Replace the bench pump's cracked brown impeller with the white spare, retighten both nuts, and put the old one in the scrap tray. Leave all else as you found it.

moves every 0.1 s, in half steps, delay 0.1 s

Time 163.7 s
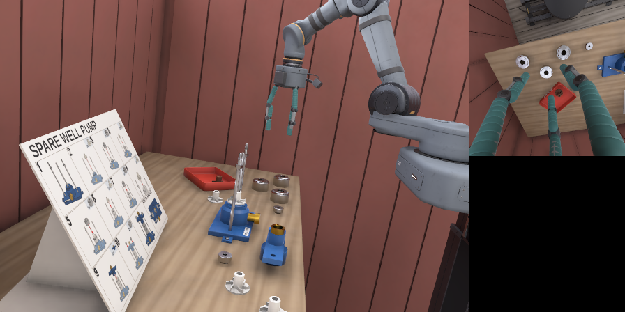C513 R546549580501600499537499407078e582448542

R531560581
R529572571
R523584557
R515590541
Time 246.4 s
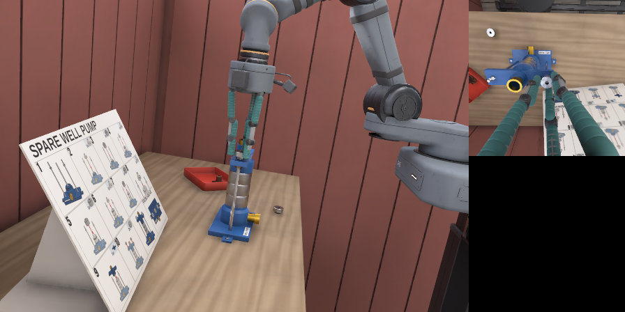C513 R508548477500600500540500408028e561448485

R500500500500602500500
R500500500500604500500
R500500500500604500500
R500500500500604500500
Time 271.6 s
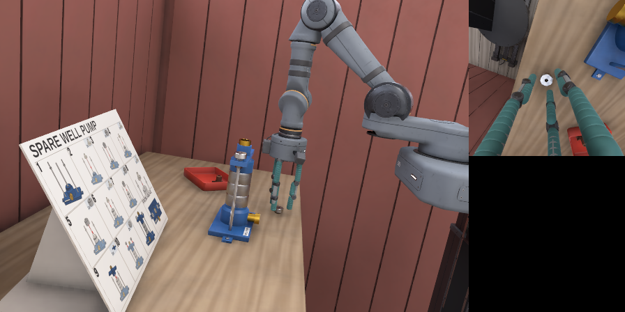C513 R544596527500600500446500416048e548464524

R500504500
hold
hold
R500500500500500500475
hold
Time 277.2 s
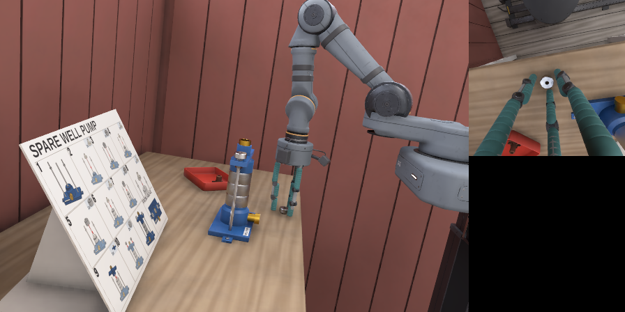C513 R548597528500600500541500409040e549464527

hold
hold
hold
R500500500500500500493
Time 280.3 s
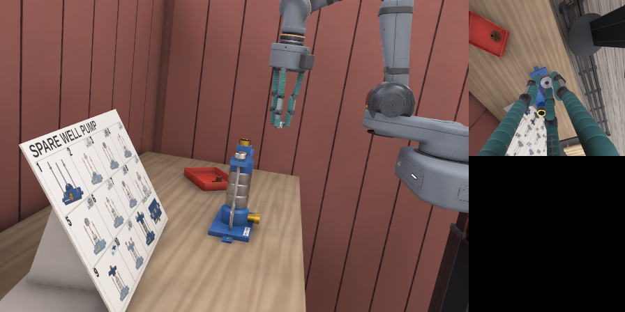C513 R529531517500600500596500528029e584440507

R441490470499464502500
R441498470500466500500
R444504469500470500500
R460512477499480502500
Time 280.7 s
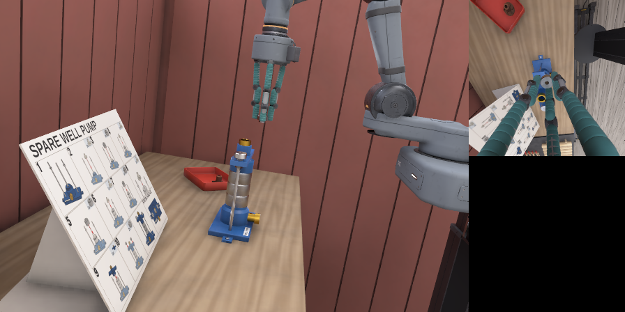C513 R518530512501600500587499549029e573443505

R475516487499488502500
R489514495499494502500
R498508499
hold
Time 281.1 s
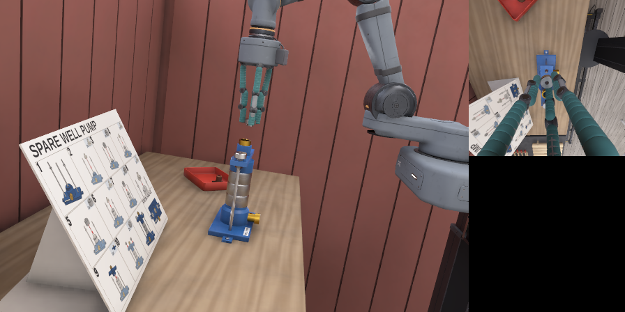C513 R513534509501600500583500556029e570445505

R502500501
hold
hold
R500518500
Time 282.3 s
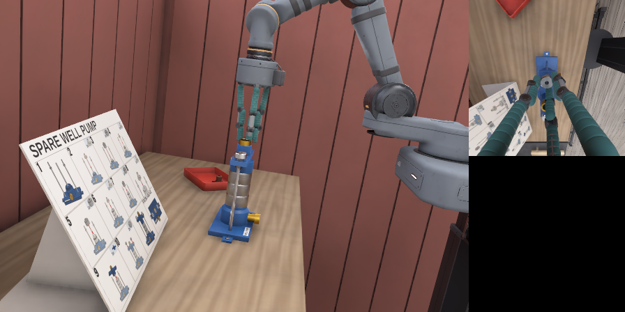C513 R513546509500600500583500556029e566446505

R500502500
hold
hold
R500506500
R500512500500508500500
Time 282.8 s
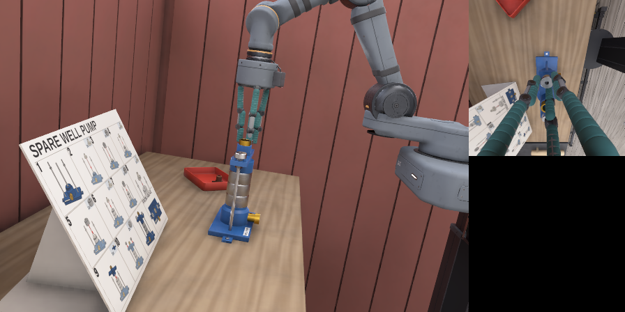C513 R513547509500600500583500556029e566446505

R500508500500544500500
R500502500500584500500
R500502500500602500500
R500502500500606500500
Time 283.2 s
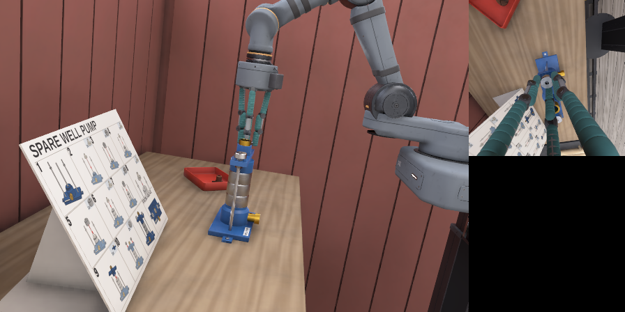C513 R513547509500600500599500516029e565446504

R500502500500608500500
R500502500500606500500e497500480
R500502500500606500500
R500502500501606498500
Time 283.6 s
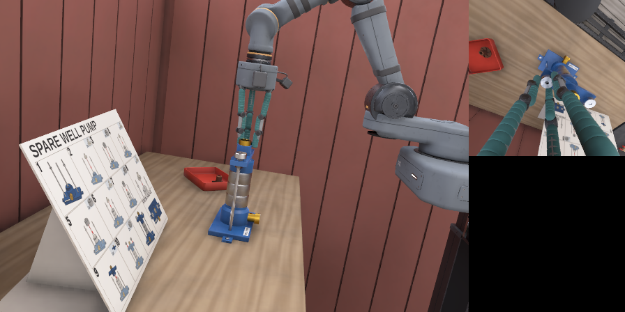C513 R513547509500600500580500440029e565446500

R500502500500608500500
R500502500500608500500
R500502500500608500500
R500502500500606500500
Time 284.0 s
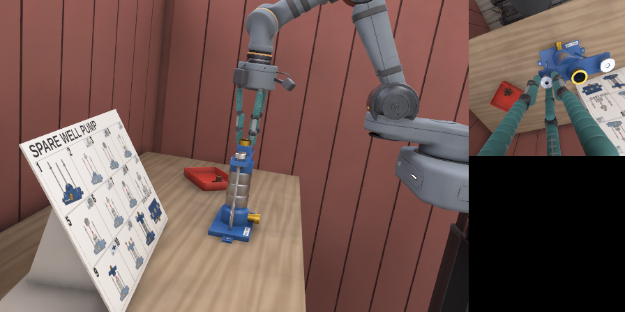C513 R513548509500600500510500400029e564446497

R500502500500604500500
R500502500500606500500
R500502500500606500500
R500502500501608498500
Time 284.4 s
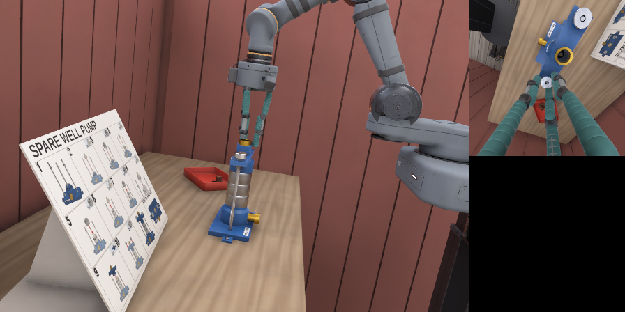C513 R513548509500600500435500424029e564447495

R500502500501606498500
R500502500500606500500
R500502500500606500500
R500502500500604500500
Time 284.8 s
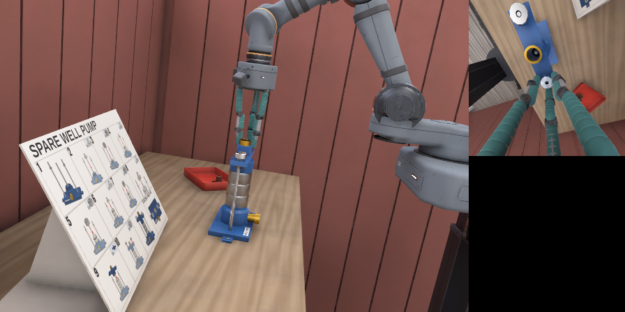C513 R513548509500600500400500506029e563448493

R500502500500606500500
R500502500500608500500
R500502500500606500500
R500502500500606500500
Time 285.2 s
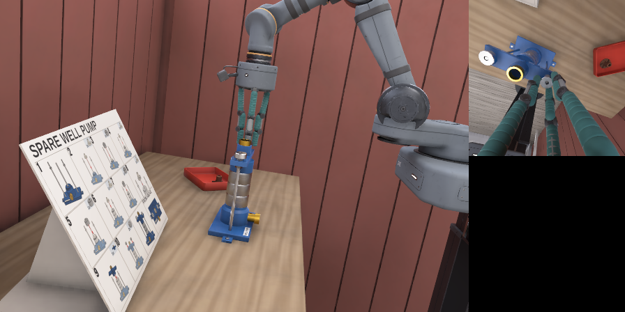C513 R513548509500600500428500569029e563448490

R500502500500608500500
R500502500500600500500
R500502500500560500500
R500502500500520500500
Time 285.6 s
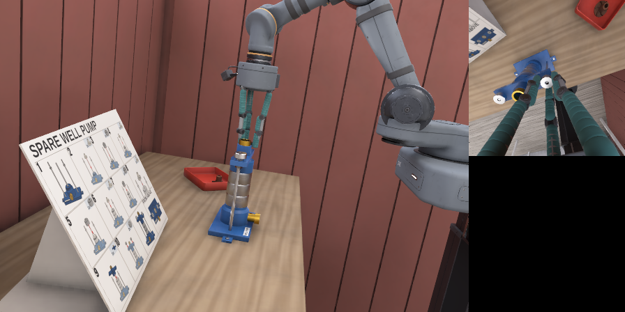C513 R513548509500600500495500600029e563449489

hold
hold
R500502500500496500510
R500500500500488500507
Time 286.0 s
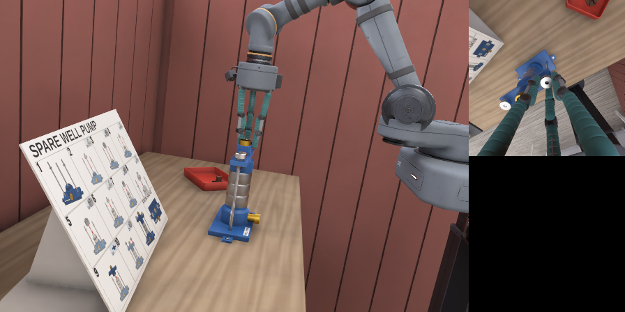C513 R513548509500600500498500600029e563449489

R500500500500452500500
R500500500500414500500
R498500499500398500500
R498498499500394500500
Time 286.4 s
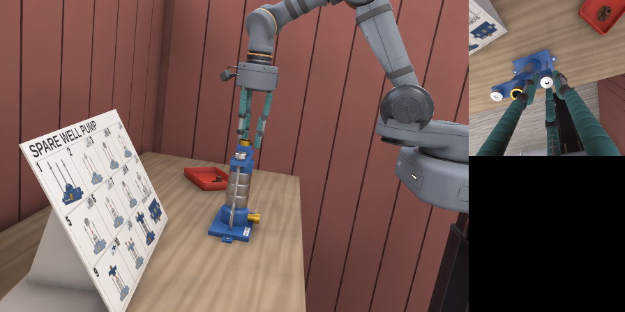C513 R513548509500600500454500589036e563449490

R500500500500396500500
R500500500500396500500
R500500500498396499500
R500500500498396499500
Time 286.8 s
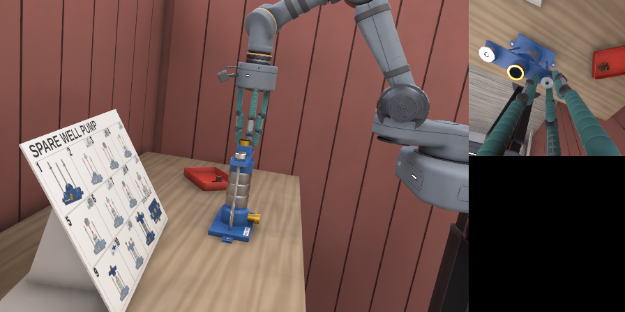C513 R513548509500600500405500530036e563448492

R499500502499396502500
R500500500499394502500
R503500499500394500500
R500500500500396500500
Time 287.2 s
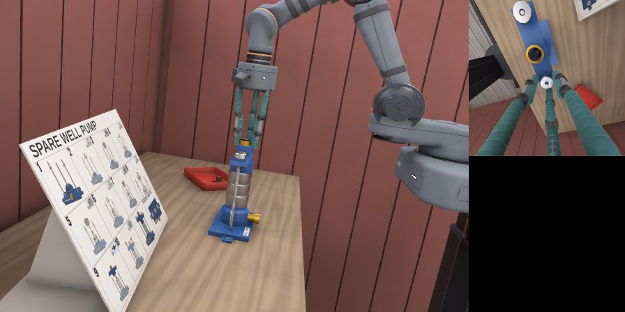C513 R513548509500600500412500452036e564447494

R499500502498398499500
R499500502498396499500
R500500500500396500500
R500500500500396500500
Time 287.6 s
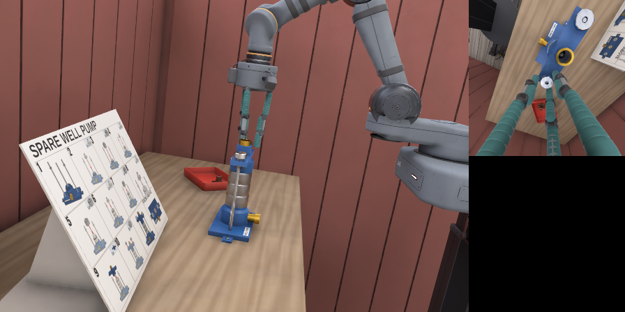C513 R513548509500600500473500404036e564446497

R500500500500396500500
R500500500500396500500
R500500500498396499500
R500500500498396499500
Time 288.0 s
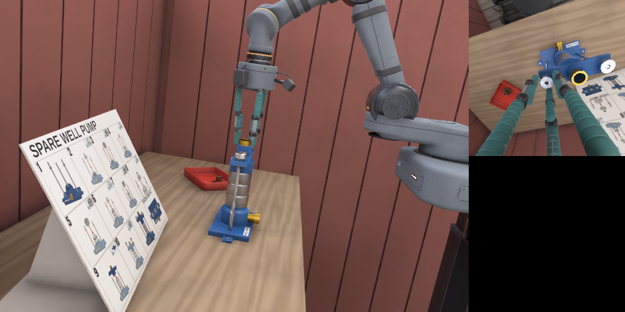C513 R513548509500600501550501413036e565446500

R500500500500396500500
R500500500500396500500
R500500500500398500500
R500500500500396500500
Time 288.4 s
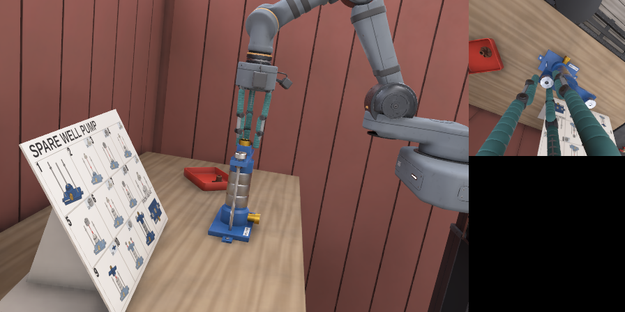C513 R513548509500600500597500475036e565446503

R500500500500396500500
R500500500498402499487
R500500500498438499500
R500500500500482500500
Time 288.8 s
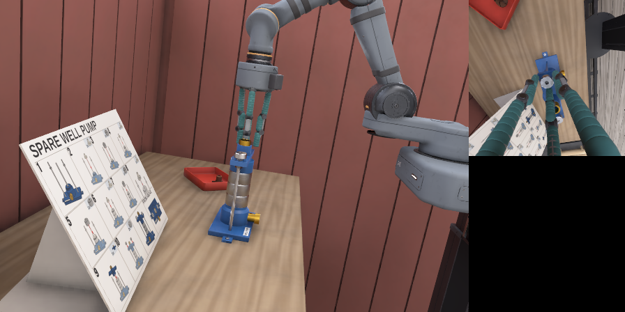C513 R513548509500600500589500547035e565447505

R500500500500536500500
R500500500500584500500
R500500500500602500500e498496481
R500500500500604500500
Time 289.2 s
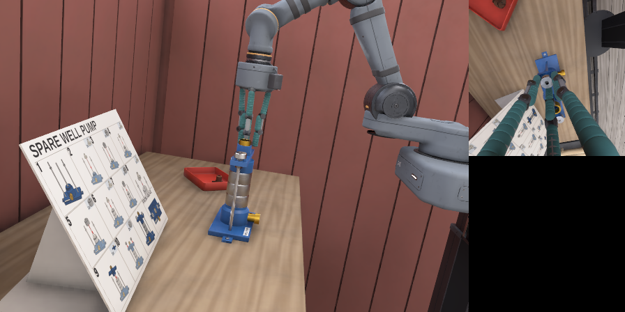C513 R513548509500600500599500512029e565446503

R500500500500604500500
R500500500500604500500
R500500500500606500500
R500500500500602500500
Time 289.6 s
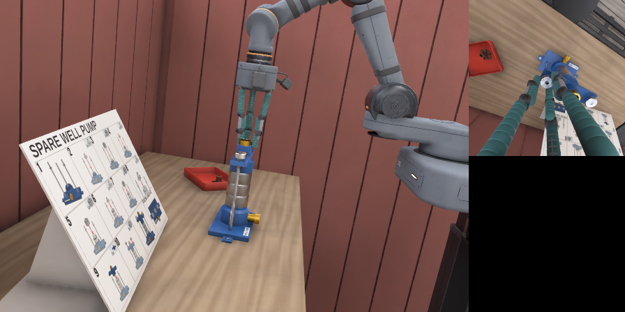C513 R513548509500600500578500437029e565446500

R500500500500604500500
R500500500501604498500
R500500500501604498500
R500500500500604500500
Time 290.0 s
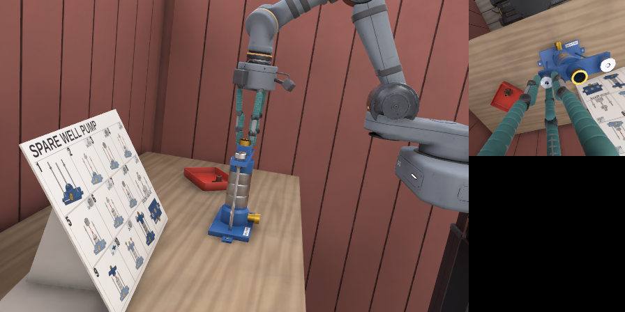C513 R513548509500600500509500400029e564446497

R500500500500604500500
R500500500500604500500
R500500500500604500500
R500500500500602500500
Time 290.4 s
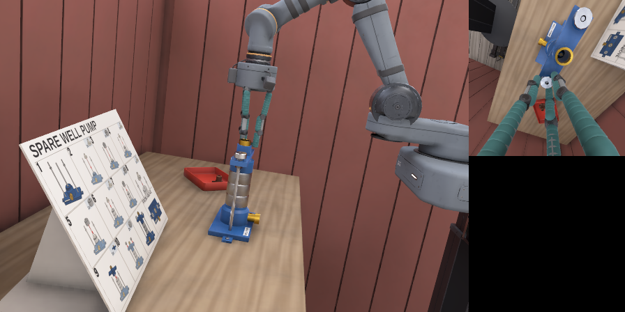C513 R513548509500600500436500423029e563447495

R500500500500604500500
R500500500501604498500
R500500500501604498500
R500500500500604500500
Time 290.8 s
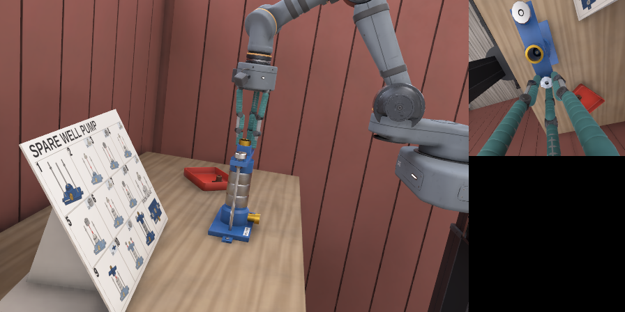C513 R513548509500600500400500492029e563448493

R500500500502604501500
R500500500501604498500
R500500500500604500500
R500500500502604501500
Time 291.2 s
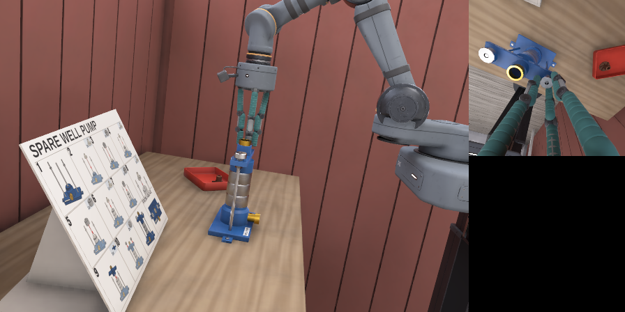C513 R513548509500600499432500573029e563448491

R500500500500604500500
R500500500500604500500
R500500500501602498500
R500500500501596498500
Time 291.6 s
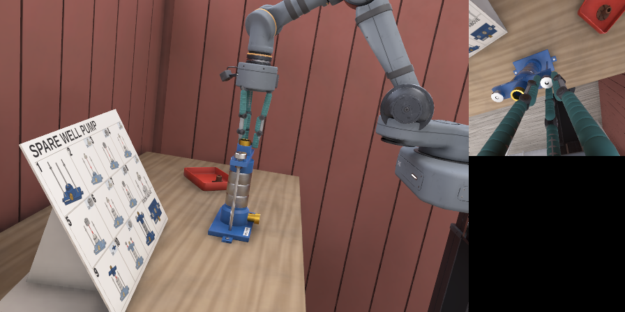C513 R513548509500600500494500600029e563449489

R500500500500560500500
hold
R500500500500502500500
hold
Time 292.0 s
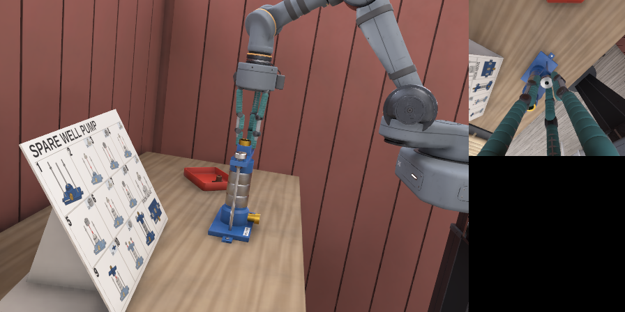C513 R513548509500600500530500595028e563450488

R500500500500500500510
R500500500500498500507
R500500500500488500500
R501500498500452500500
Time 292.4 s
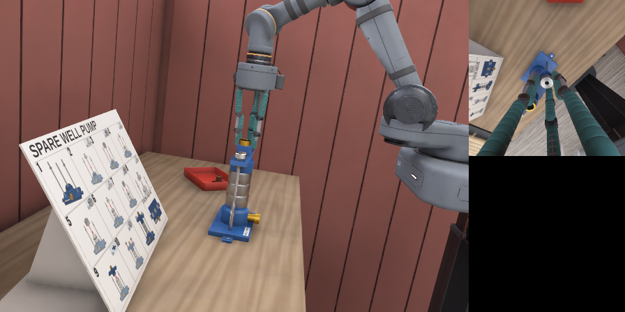C513 R513548509500600500526500596036e563450488

R500500500500414500500
R500500500500398500500
R500500500500396500500
R500500500500396500500
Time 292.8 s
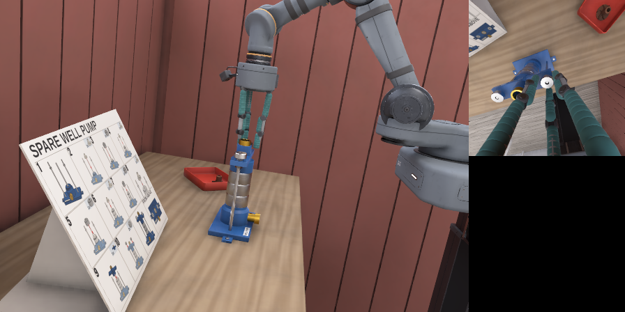C513 R513548509500600500457500590036e563449490

R500500500500396500500
R500500500498396499500
R500500500498396499500
R500500500500396500500
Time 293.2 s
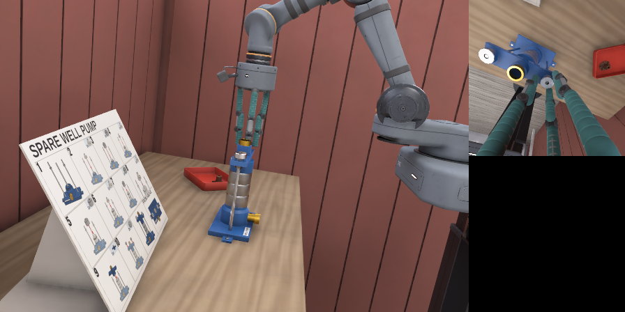C513 R513548509501600500405500532036e563448492

R500500500499396502500
R500500500497394501500
R502500501498396499500
R501500503500398500500
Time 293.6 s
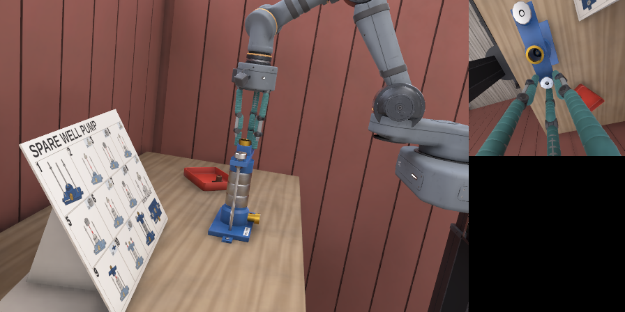C513 R513548509500600500411500454036e563447494

R500500500500396500500
R500500500500396500500
R500500500500396500500
R500500500498396499500
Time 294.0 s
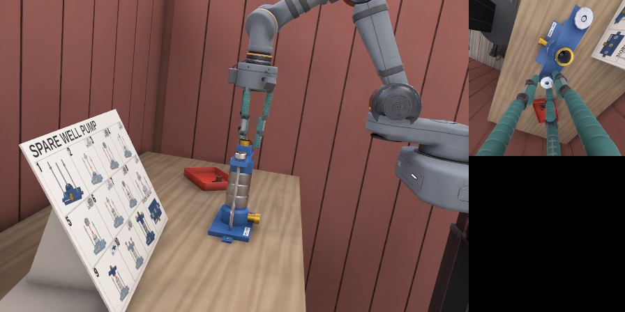C513 R513548509500600501471501404036e564446497

R500500500498396499500
R500500500500396500500
R500500500500396500500
R500500500500396500500
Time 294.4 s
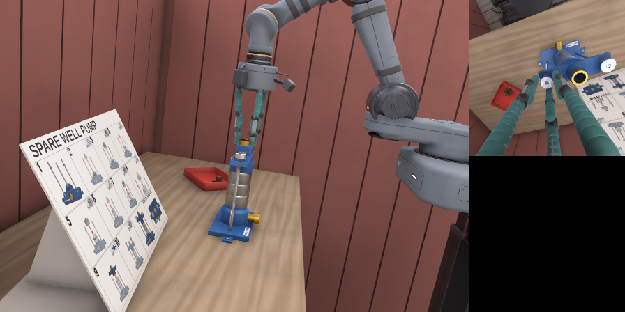C513 R513548509500600501548501412036e564446499

R500500500498396499500
R500500500498396499500
R500500500500398500500
R500500500500398500500
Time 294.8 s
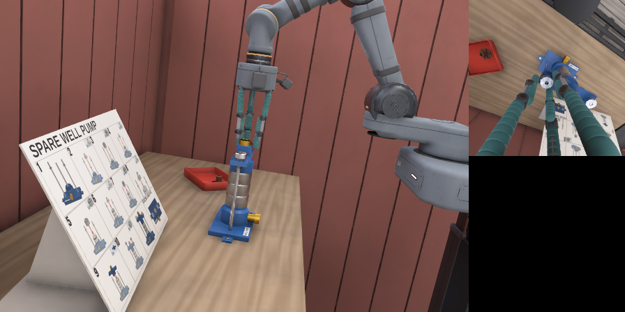C513 R513548509500600500596500473036e565446502

R500500500500404500487
R499500502498436499500
R500500500498482499500
R500500500500538500500
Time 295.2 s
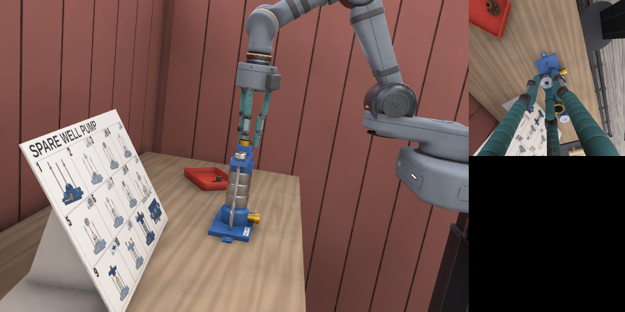C513 R513548509500600500599500515029e565447504

R500500500502584501500
R500500500500604500500e498498481
R500500500500606500500
R500500500500604500500
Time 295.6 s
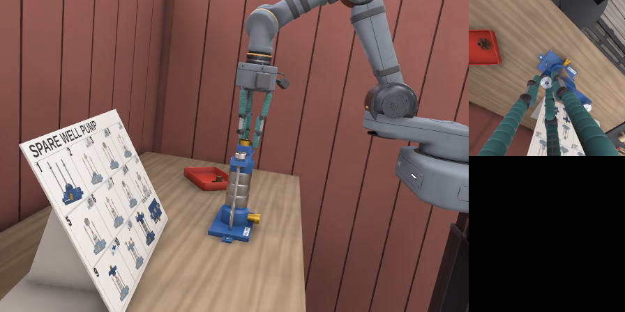C513 R513548509500600500587500450028e565446501

R500500500500606500500
R500500500500606500500
R500500500500606500500
R500500500500606500500
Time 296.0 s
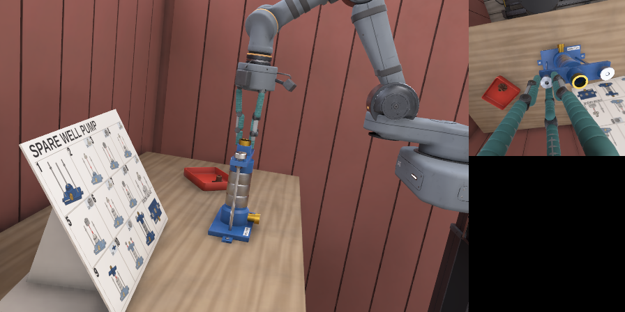C513 R513548509500600500524500403028e564446498

R500500500500606500500
R500500500500606500500
R500500500500606500500
R500500500501606498500
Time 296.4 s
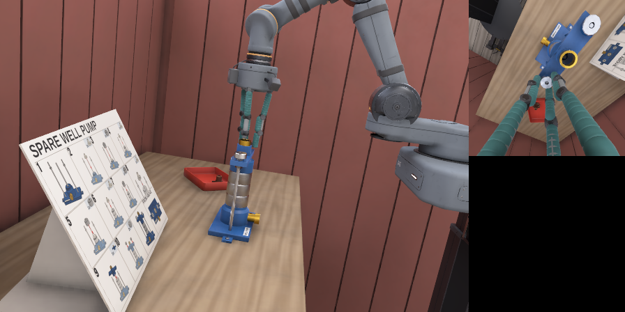C513 R513548509500600500446500416028e564447496

R500500500501606498500
R500500500500606500500
R500500500500604500500
R500500500500606500500
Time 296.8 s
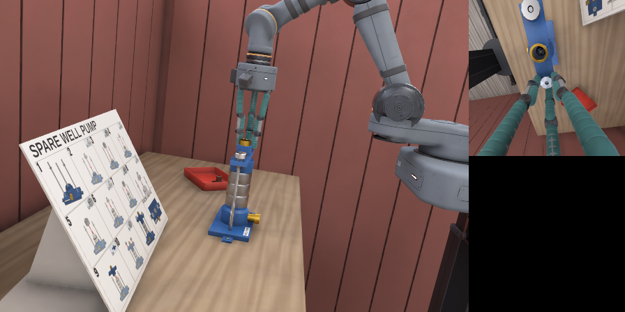C513 R513548509500600500402500481028e563447493

R500500500500604500500
R500500500500606500500
R500500500500606500500
R500500500500606500500
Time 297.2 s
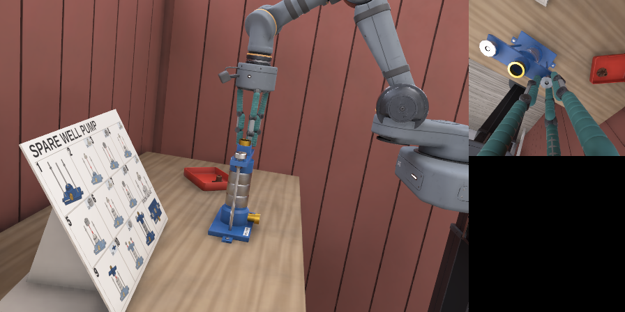C513 R513548509500600500418500558028e563448491

R500500500500604500500
R500500500500604500500
R500500500501606498500
R500500500501606498500
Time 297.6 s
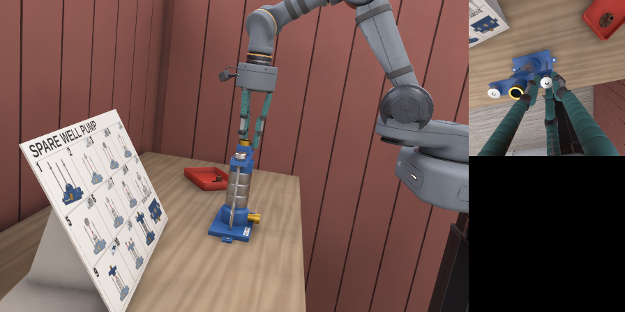C513 R513548509500600500484500599028e563449489

R500500500500598500500
R500500500500562500500
hold
hold
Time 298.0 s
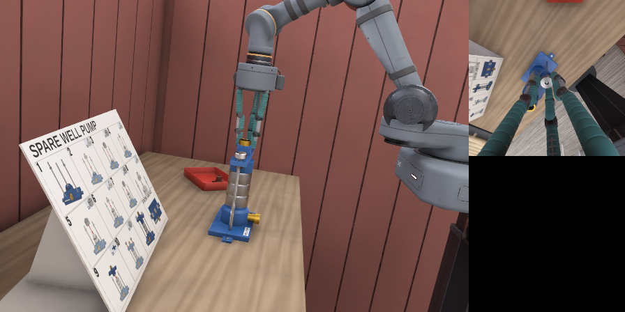C513 R513548509500600500531500595028e563450488

R500500500500500500500
hold
R500500500500500500510
R500500500500498500508
R500500500500488500500
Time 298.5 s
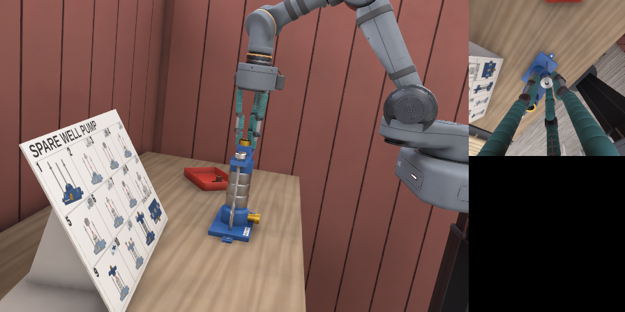C513 R513548509500600500531500595036e563450488

R500500500500452500500
R500500500500414500500
R500500500500398500500
R501500498500396500500
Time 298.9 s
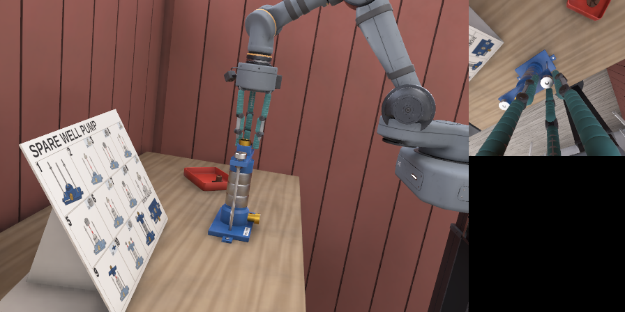C513 R513548509500600500467500595036e563449489

R500500500500394500500
R500500500500396500500
R500500500500398500500
R500500500498396499500
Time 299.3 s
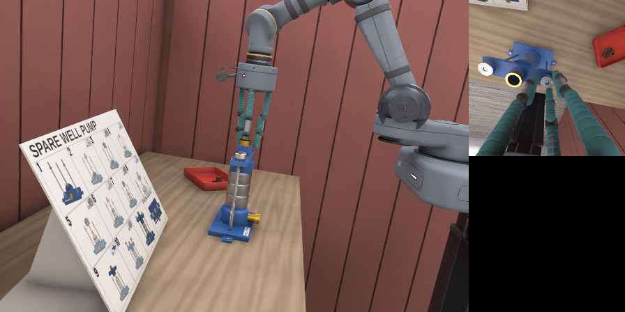C513 R513548509500600501414500551036e563448491

R500500500498396499500
R500500500500396500500
R500500500500396500500
R500500500498394499500
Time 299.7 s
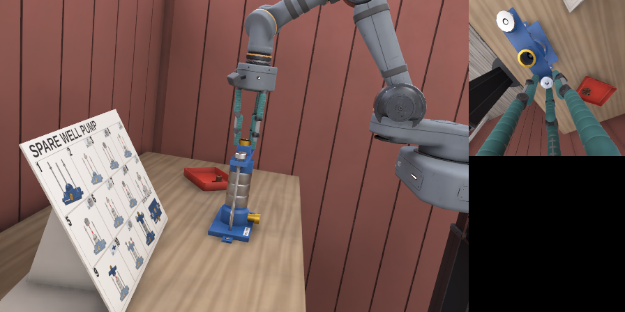C513 R513548509500600501403500475036e563447493

R499500502498396499500
R499500502499396502500
R500500500499396502500
R503500499500396500500
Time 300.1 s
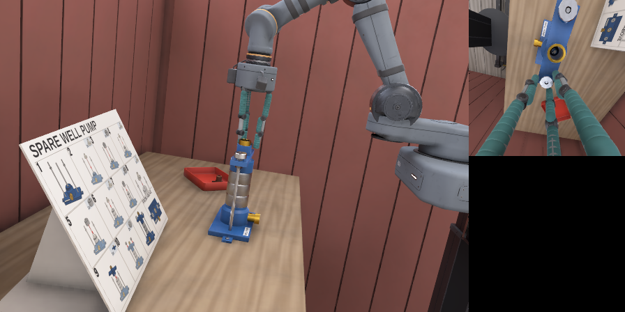C513 R513548509500600500451500413036e564447496

R500500500500396500500
R500500500498398499500
R500500500498396499500
R500500500500396500500
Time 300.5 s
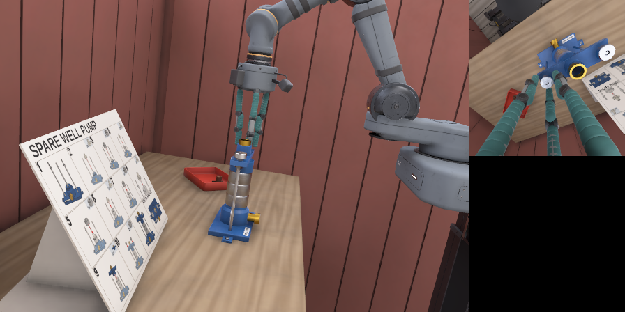C513 R513548509500600500528500404036e564446499

R500500500500396500500
R500500500500398500500
R500502500500396500500
R500502500500396500500
